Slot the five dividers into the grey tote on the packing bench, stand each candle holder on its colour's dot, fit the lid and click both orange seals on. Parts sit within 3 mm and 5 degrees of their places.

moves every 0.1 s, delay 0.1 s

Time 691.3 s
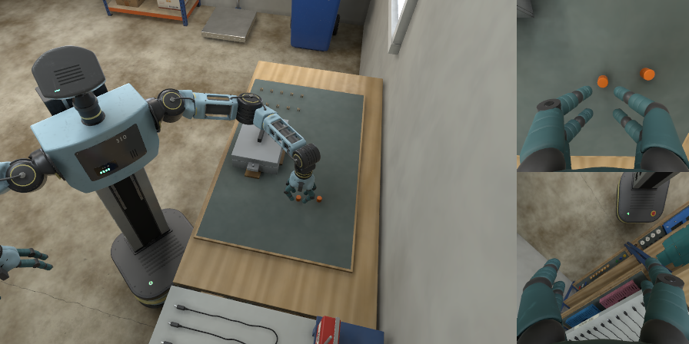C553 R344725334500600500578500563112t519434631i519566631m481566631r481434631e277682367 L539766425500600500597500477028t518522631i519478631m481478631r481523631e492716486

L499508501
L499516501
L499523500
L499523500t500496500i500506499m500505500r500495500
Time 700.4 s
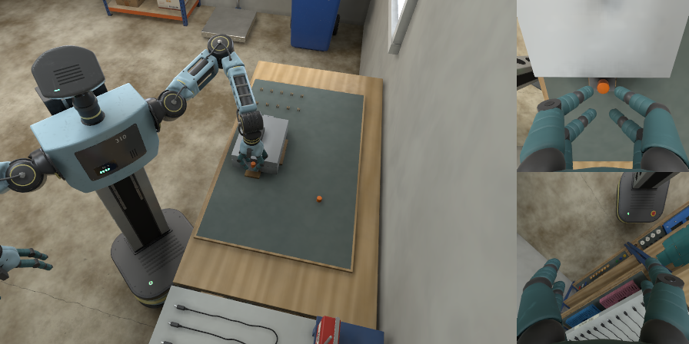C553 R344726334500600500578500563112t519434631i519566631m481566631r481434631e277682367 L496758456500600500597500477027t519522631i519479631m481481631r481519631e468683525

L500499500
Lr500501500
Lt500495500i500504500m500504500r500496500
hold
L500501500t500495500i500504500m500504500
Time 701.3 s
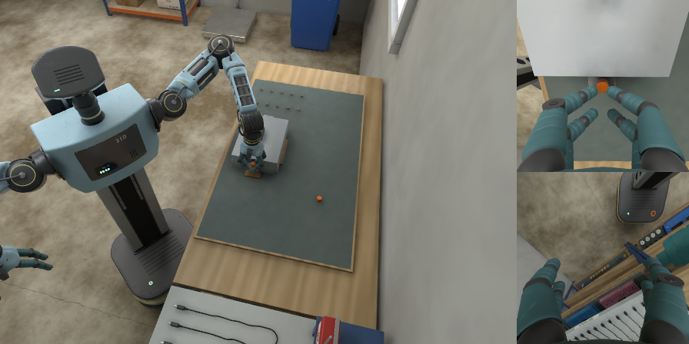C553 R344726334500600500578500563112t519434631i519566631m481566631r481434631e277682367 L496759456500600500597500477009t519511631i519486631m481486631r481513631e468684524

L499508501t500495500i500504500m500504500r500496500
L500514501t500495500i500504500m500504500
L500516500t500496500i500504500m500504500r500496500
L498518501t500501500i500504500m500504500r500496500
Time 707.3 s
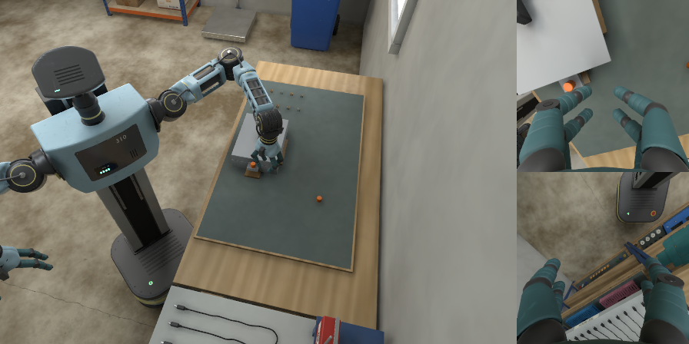C553 R344726334500600500578500563112t519434631i519566631m481566631r481434631e277682367 L512751449499600500579501438029t519522631i519477631m481477631r481523631e479695516

L529500488499523499500
L530500488499523499500
L530500488500523499500
L529500488500523499500
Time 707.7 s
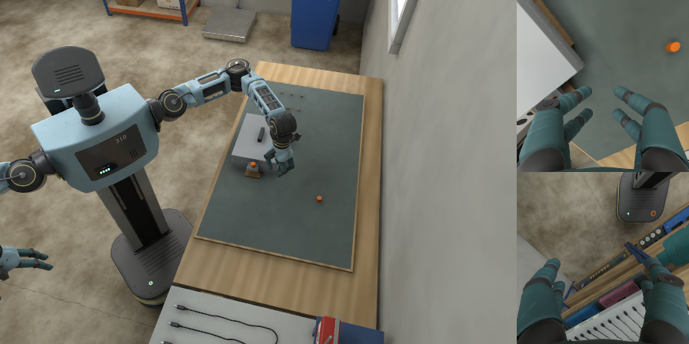C553 R344726334500600500578500563112t519434631i519566631m481566631r481434631e277682367 L523751444499600500558500419029t519522631i519477631m481477631r481523631e485702509

L529500488500523499500
L529499488500523499500
L530500488500523499500
L530500487500523498500
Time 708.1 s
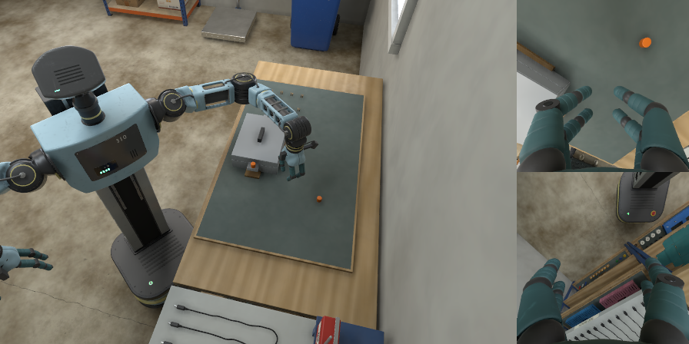C553 R344726334500600500578500563112t519434631i519566631m481566631r481434631e277682367 L532751440499600500537501407029t519522631i519477631m481477631r481523631e489708502

L530501487500523498500
L530502488500523498500
L530506488500523499500
L529512488500523499500
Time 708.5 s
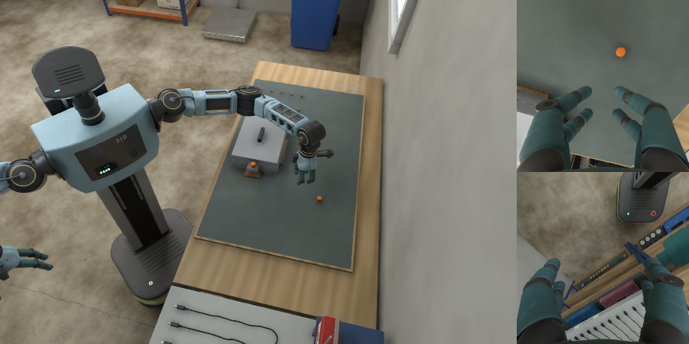C553 R344726334500600500578500563112t519434631i519566631m481566631r481434631e277682367 L544752435499600500506500400029t519522631i519477631m481477631r481523631e493712487

L528523488500522499500
L524531490500519498500
L517533494500513498500
L509527497
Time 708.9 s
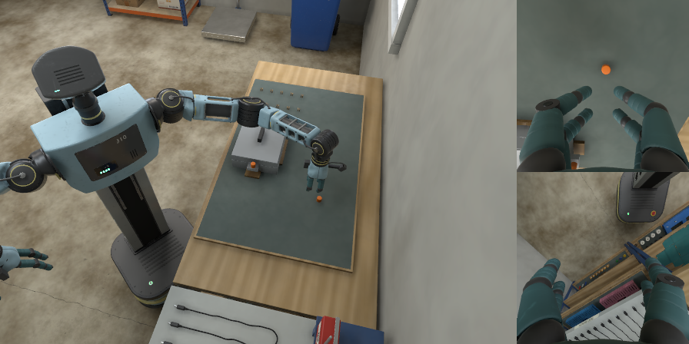C553 R344726333500600500578500563112t519434631i519566631m481566631r481434631e277682367 L553759431498600500483500402029t519522631i519477631m481477631r481523631e494714478

L503516500
hold
hold
hold
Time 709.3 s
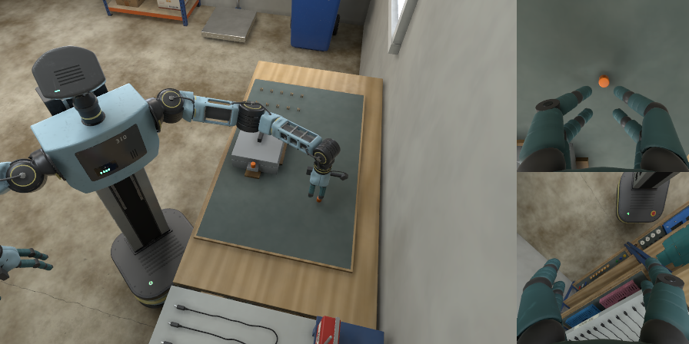C553 R344725334500600500578500563112t519434631i519566631m481566631r481434631e277682367 L555766430499600501477500403029t519522631i519477631m481477631r481523631e494716476

hold
L499508499499500500500
L499517499
L499523499
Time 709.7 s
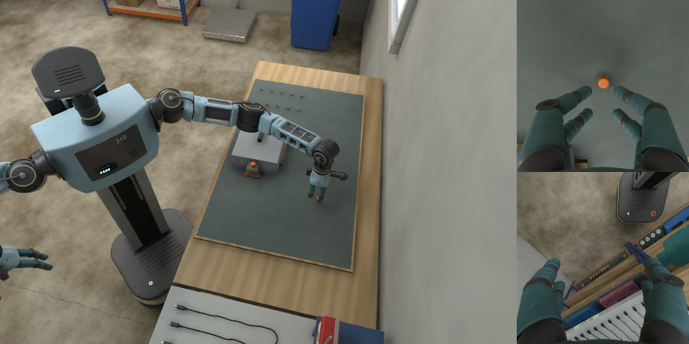C553 R344726334500600500578500563112t519434631i519566631m481566631r481434631e277682367 L555767430500600500477500403029t519522631i519477631m481477631r481523631e494716476

L499523500t500495500i500505500m500505500r500495500
L499518500
L499511500t500495500i500505500m500505500r500495500
Lt500495500i500505500m500505500r500495500
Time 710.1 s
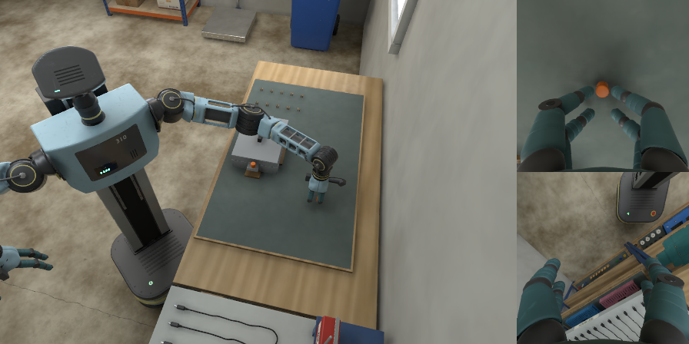C553 R344726334500600500578500563112t519434631i519566631m481566631r481434631e277682367 L555775430499600500477500403020t519517631i519482631m481482631r481518631e493719475

L499501501t500495500i500505500m500505500r500495500
Lt500495500i500505500m500505500r500495500
Lt500501500i500500499m500505500r500495500
Li500500499m500505500r500495500
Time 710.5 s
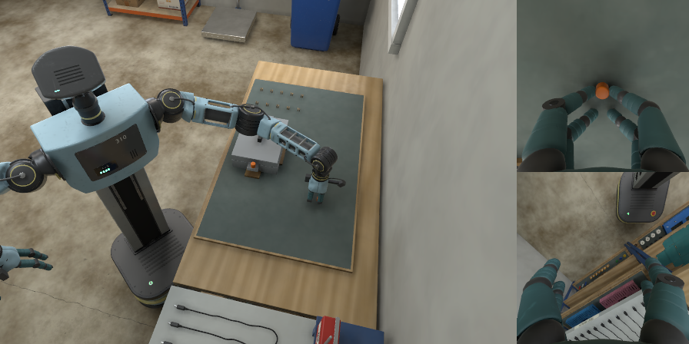C553 R344726334500600500578500563112t519434631i519566631m481566631r481434631e277682367 L555776430500600500477500403015t519515632i519483632m481486631r481514631e493719475

Lm500505500r500495500
Lm500505500r500495500
Lm500505500r500495500
Lt500498499m500501499r500499499
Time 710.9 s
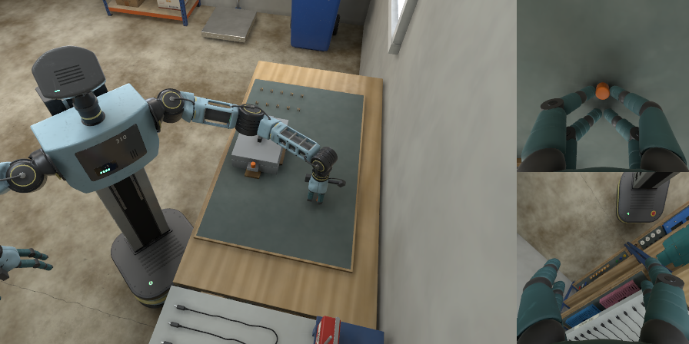C553 R344726334500600500578500563112t519434631i519566631m481566631r481434631e277682367 L555776430500600500477500403018t519517631i519483631m481492631r481508631e493719475

Lt500494498i500508498m500507497r500494497
Lt500490496i500515495m500513493r500487493
L499494501t500488495i500518492m500516491r500484491
L499485501i500517493m500515492r500485492
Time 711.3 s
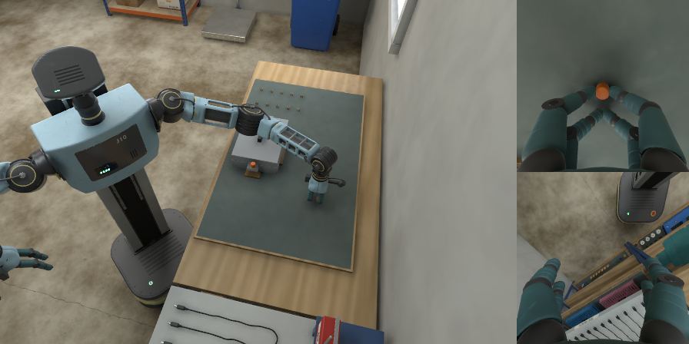C553 R344726334500600500578500563112t519434631i519566631m481566631r481434631e277682367 L555776430500600500477500403014t519514630i519485631m481494630r481506630e493719475

L497470503500502500500t500489496
L494455507500505500500
L488448513500509500500
L483448520500514500500
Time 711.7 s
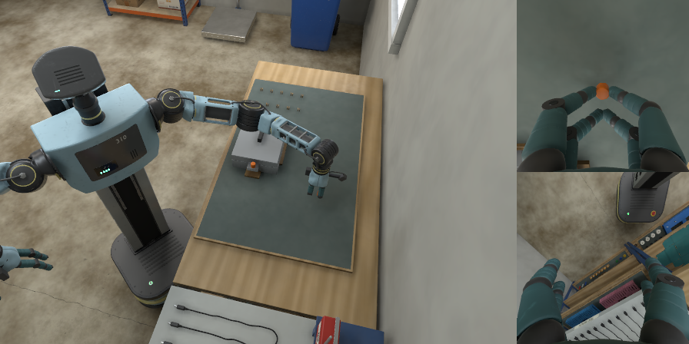C553 R345726333500600500578500563112t519434631i519566631m481566631r481434631e277682367 L554765431500600500474500404013t519514630i519485630m481495630r481506630e493716477

L478458527500518500500
L475469530500521500500
L473481531500522501500
L473489531501522501500
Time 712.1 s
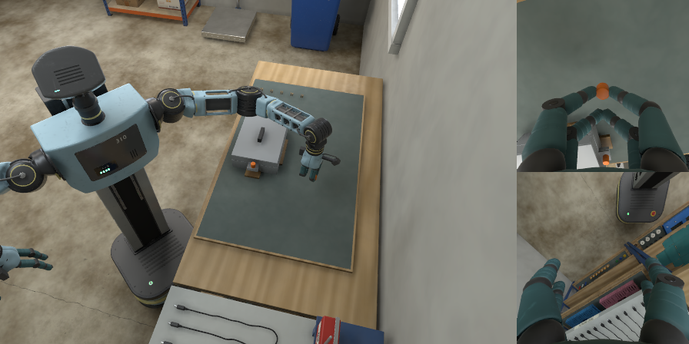C553 R344725334500600500578500563112t519434631i519566631m481566631r481434631e277682367 L547751440501600499454500411013t519514630i519485630m481495630r481506630e492711490

L473495531500522501500
L473498531500522501500
L473499531500523501500
L473500531500522501500
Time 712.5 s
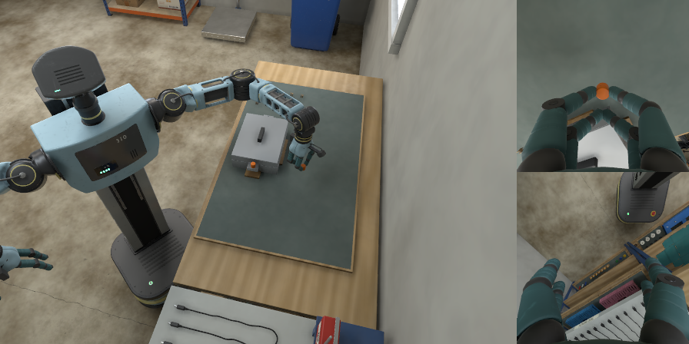C553 R344726334500600500578500563112t519434631i519566631m481566631r481434631e277682367 L538749451501600500432500427013t519514630i519485630m481495630r481506630e487704505

L474500531500522501500
L474500532500522501500
L474500532500522501500
L473500531500522501500e471476524
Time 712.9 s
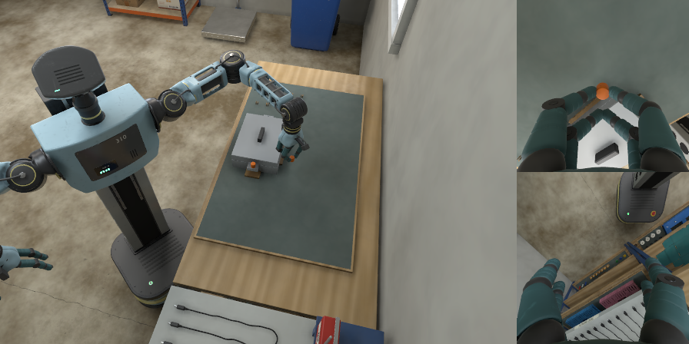C553 R344726334500600500578500563112t519434631i519566631m481566631r481434631e277682367 L529749461501600500415501448013t519514630i519485630m481495630r481506630e479694517

L473500531500522501500
L473500531500522501500
L474500532500522501500
L474500531500522501500
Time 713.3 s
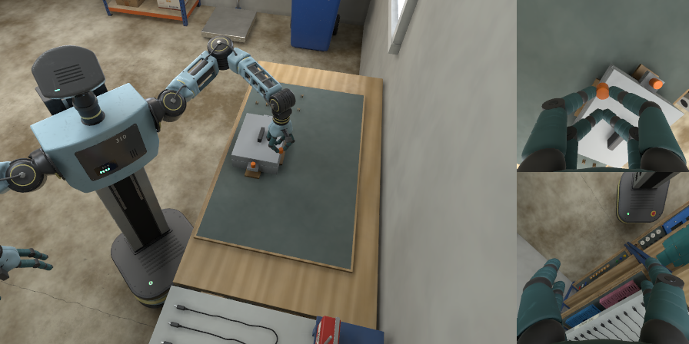C553 R344726334500600500578500563112t519434631i519566631m481566631r481434631e277682367 L520749472501600500404501472013t519514630i519485630m481495630r481506630e468685525

L474499531500522501500
L474499531500522501500
L474499530500522500500
L475500529500521500500
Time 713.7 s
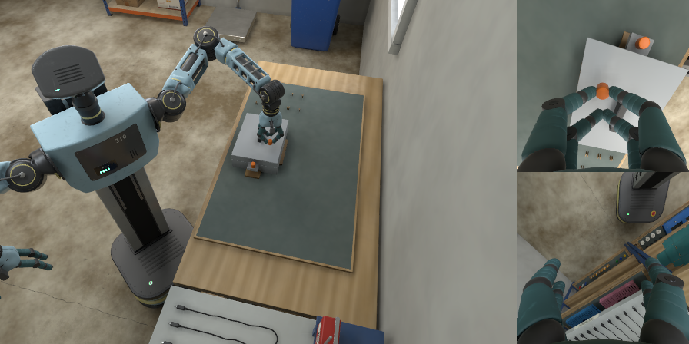C553 R344726334500600500578500563112t519434631i519566631m481566631r481434631e277682367 L511749483500600499400500499013t519514630i519485630m481495630r481506630e456680531

L478500525501518500500
L483500520501514501500
L489500512501509501500
L495500506
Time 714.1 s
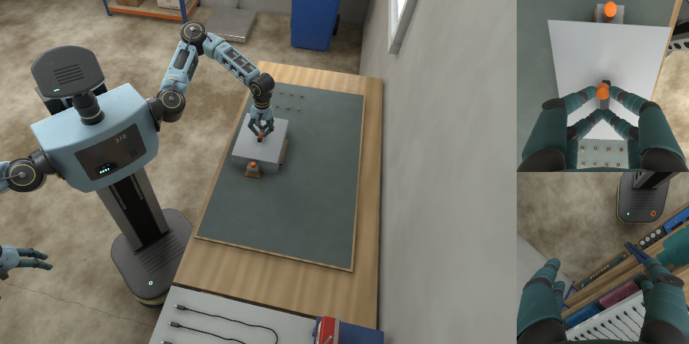C553 R344725334500600500578500563112t519434631i519566631m481566631r481434631e277682367 L504749492501600500402501520013t519514630i519485630m481495630r481506630e444677535

hold
hold
hold
B498503500
B491511500
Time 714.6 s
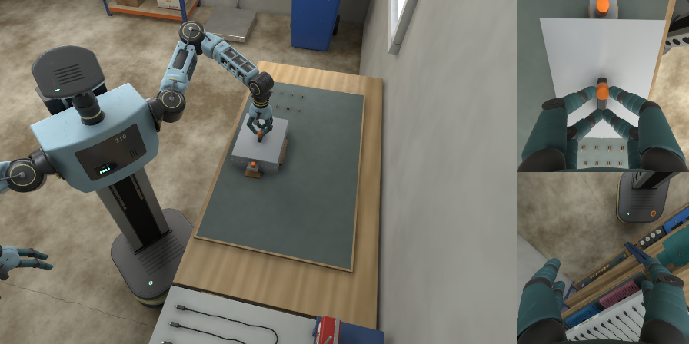C553 R344726334500600500578500563112t519434631i519566631m481566631r481434631e277682368 L504749493500600500403500522013t519514630i519485630m481495630r481506630e443677536

Lt500490496i500517492 B482523499
B474534499
B468542499
B464546499
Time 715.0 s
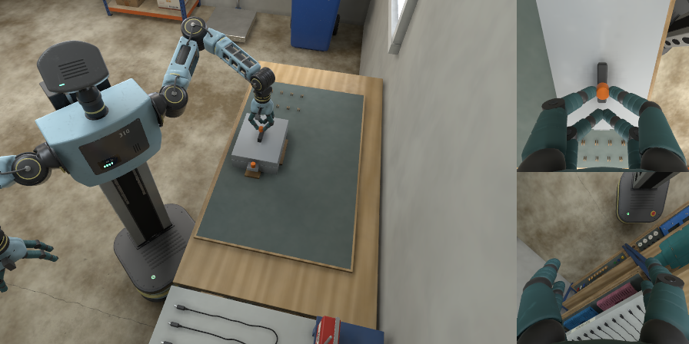C553 R347726347500600500578500563112t519434631i519566631m481566631r481434631e280682384 L507749505500600500403500523013t519514630i519485630m481495630r481506630e447677552

B464547499
B467543499
B472536499
B479527499
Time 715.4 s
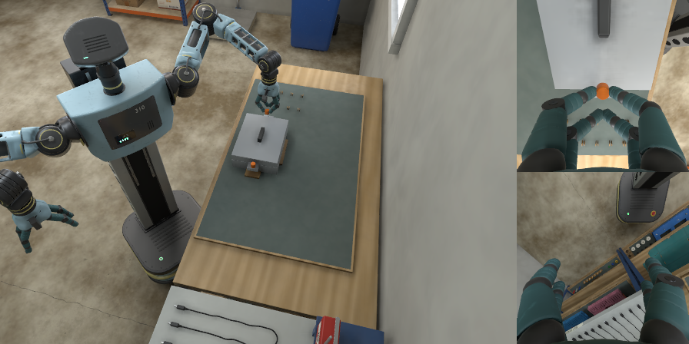C553 R352725369500600500578500563112t519434631i519566631m481566631r481434631e285682402 L512749527500600500403500523013t519514630i519485630m481495630r481506630e451677570

B488516499
hold
hold
hold
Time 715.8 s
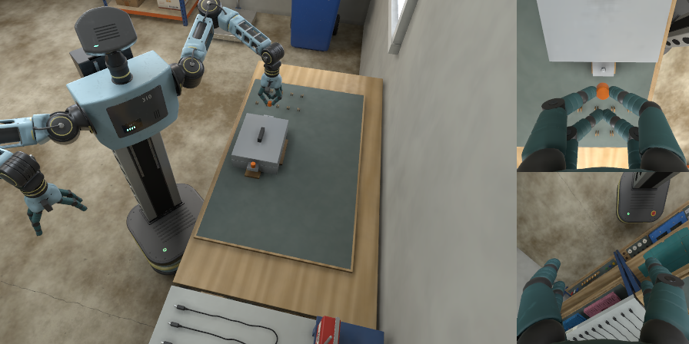C553 R354725380500600500578500562112t519434631i519566631m481566631r481434631e287682412 L515749537500600499403500523013t519514630i519485630m481495630r481506630e454677579

hold
hold
hold
hold
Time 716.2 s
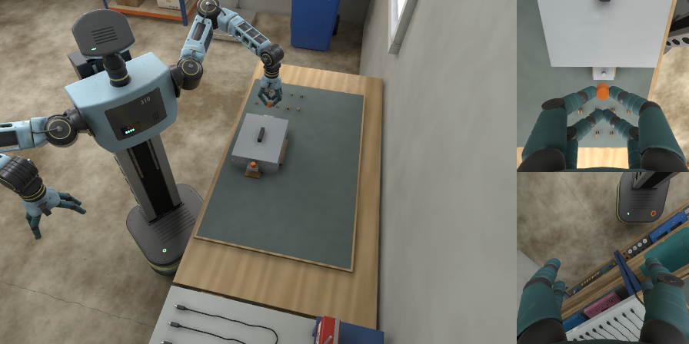C553 R354725378500600500578500562112t519434631i519566631m481566631r481434631e287682412 L515749536500600500403500523013t519514630i519485630m481495630r481506630e454677579

hold
hold
L498509497
L497518495
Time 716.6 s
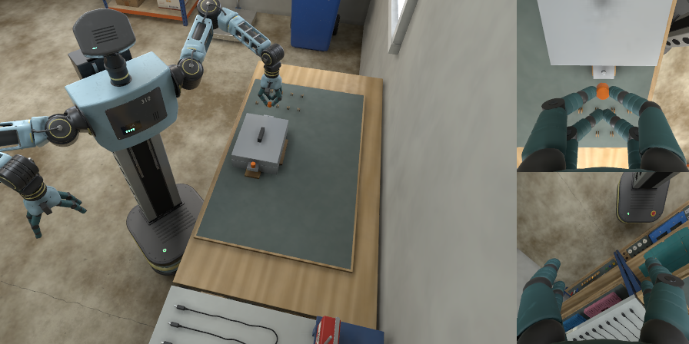C553 R354726378500600500578500562112t519434631i519566631m481566631r481434631e287682412 L515749536500600500403500523013t519514630i519485630m481495630r481506630e454677579

L496524493
L496524492
L497517494
hold
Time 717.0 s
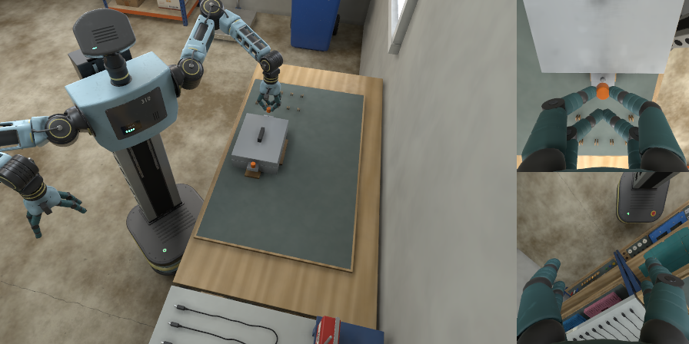C553 R354725378500600500578500562112t519434631i519566631m481566631r481434631e287682412 L513757533500600500403500523013t519514630i519485630m481495630r481506630e457678578

hold
hold
L500504501
L500508501
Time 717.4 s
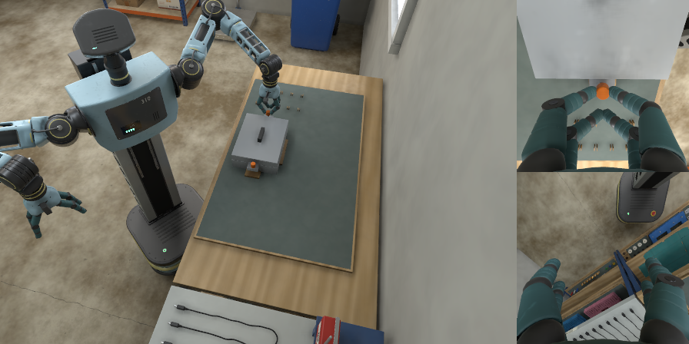C553 R354725378500600500578500562112t519434631i519566631m481566631r481434631e287682412 L513759533500600500403500523013t519514630i519485630m481495630r481506630e457678578

L500513501
L500513501
L500510501
hold
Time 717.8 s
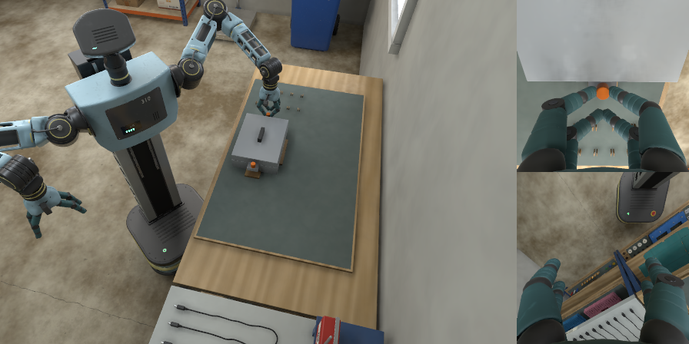C553 R354725378500600500578500562112t519434631i519566631m481566631r481434631e287682412 L513763533500600500403500523013t519514630i519485630m481495630r481506630e459678578

hold
hold
Lt500495499i500509497m500508497r500492497
Lt500501500i500501500m500499500r500500501
Lt500502500i500498500m500498500r500502500
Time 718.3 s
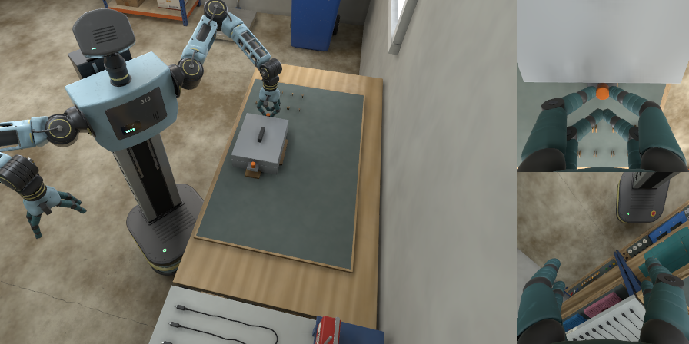C553 R354726378500600500578500562112t519434631i519566631m481566631r481434631e287682412 L513763533500600500403500523014t519514631i519485630m481494630r481506630e459678578

Lt500504500i500496500m500496500r500504500
Lt500504500i500496500m500496500r500504499
hold
Lt500501500i500499500m500492500r500508500
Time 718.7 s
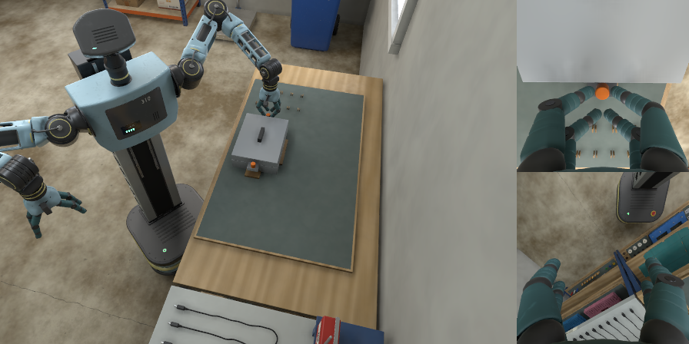C553 R354725378500600500578500562112t519434631i519566631m481566631r481434631e287682412 L513764533500600500403500523022t519519631i519481631m481490630r481510630e459678578

Li500501500m500492500r500508501
L500499500m500493500r500507501
L500498501r500505501
Lt500496501i500504501m500504501r500496501
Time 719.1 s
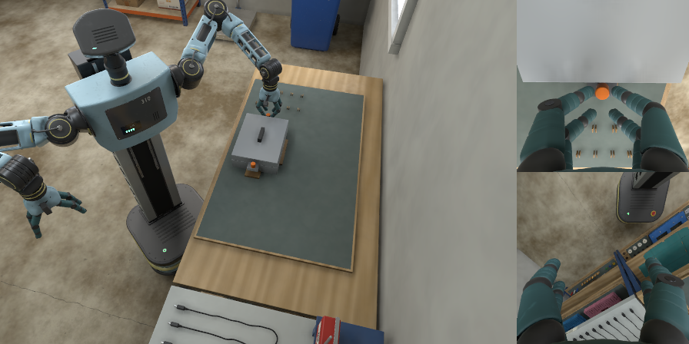C553 R354725378500600500578500562112t519434631i519566631m481566631r481434631e287682412 L513764533500600500403500523022t519519631i519481631m481482631r481517631e459678578

Lm500504500r500496500
Lt500496500i500504500m500504500r500495500
Lt500494500i500501500m500505500r500494500
Lt500499500
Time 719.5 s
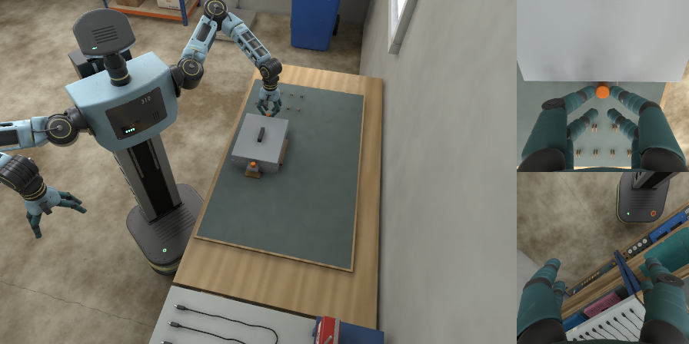C553 R354725378500600500578500562112t519434631i519566631m481566631r481434631e287682412 L513763533500600500403500523017t519516631i519483632m481486631r481514631e459678578

L500500501m500504500r500495500
Lm500505500r500494499
Lm500505500
Lm500505500r500496500
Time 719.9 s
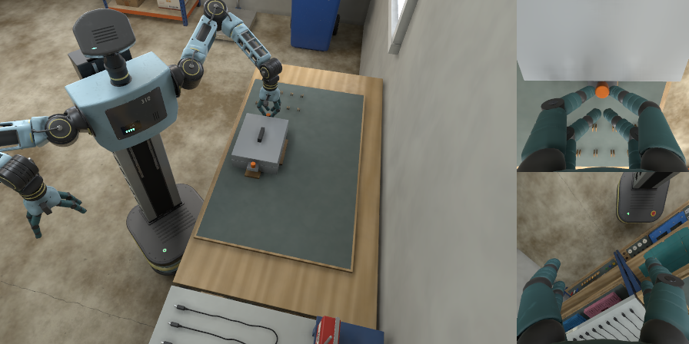C553 R354726378500600500578500562112t519434631i519566631m481566631r481434631e287682412 L513763533500600500403500523017t519515632i519482632m481492631r481507631e459678578

Lt500496499i500504499m500502499r500498499
Lt500492497i500511496m500508496r500492496
Lt500488495i500517493m500514492r500485492
Lt500487495i500519492m500516491r500484491
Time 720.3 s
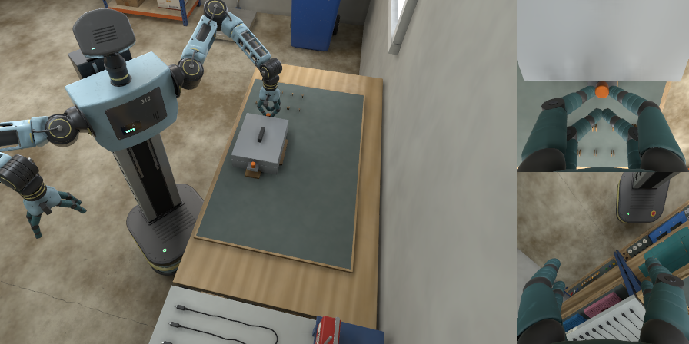C553 R354726378500600500578500562112t519434631i519566631m481566631r481434631e287682412 L513763533500600500403500523014t519514631i519484631m481493631r481505630e459678578

Li500519492
hold
hold
L500502500t500480490i500532483m500527482r500473482
L500504500t500469480i500545465m500540464r500461464
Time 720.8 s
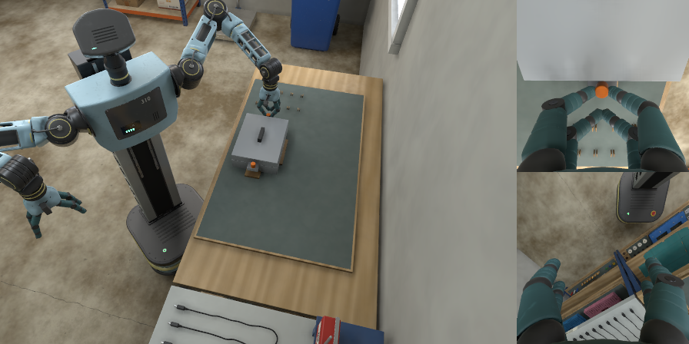C553 R354726378500600500578500562112t519434631i519566631m481566631r481434631e287682412 L513763533500600500403500523013t519513631i519484631m481494630r481505630e459678578

L500507500t500466476i500548458m500543457r500457457
L500509500r500458457
L500511500
L500513500
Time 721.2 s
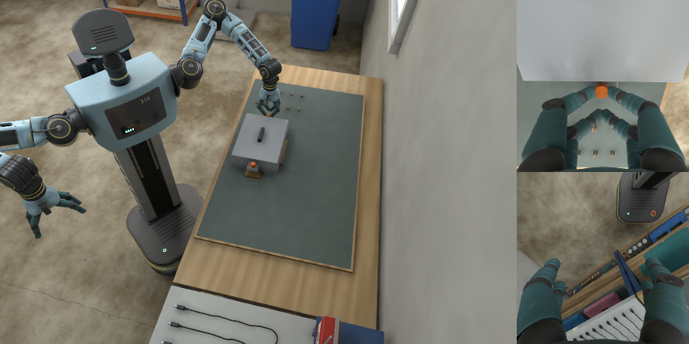C553 R354726378500600500578500562112t519434631i519566631m481566631r481434631e287682412 L513764533501600500403501523011t519511630i519485631m481495630r481504629e459678578

L501514500
L501512499
L500511498
hold
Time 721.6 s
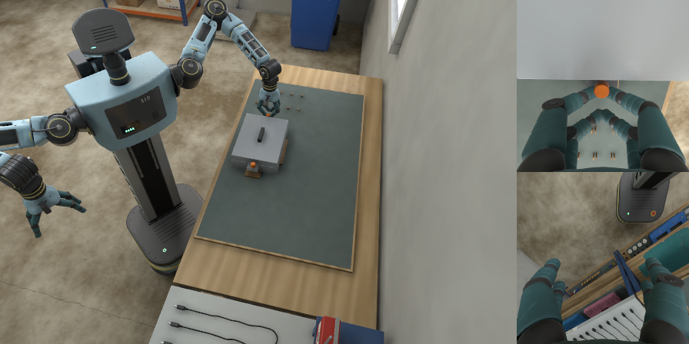C553 R354725378500600500578500562112t519434631i519566631m481566631r481434631e287682412 L513765534501600499403501523008t519510629i519486629m481495630r481504629e459679578

L500505498
L500499498
L500497497
hold
